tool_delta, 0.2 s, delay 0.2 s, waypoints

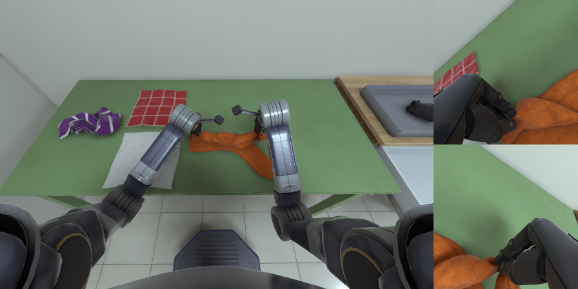R 166 530 426, 0 100 0, 27 0 96, 0, tips 13 43 124, 22 48 125, 5 53 126, -12 47 122, -28 49 109. L -82 565 440, 0 100 0, 5 0 -100, 0, tips 15 -38 125, 22 -52 126, 4 -50 125, -13 -47 122, -28 -49 110. Base. Head 0 56. Camera 1411, 0 83 56, 100 0 0

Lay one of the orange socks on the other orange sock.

R491479502500500511500t506533482i496482491m500488495r500500500l500500500 L500522518500500498500t505463481i497521490m501509495r500500500l500500500 B500500500
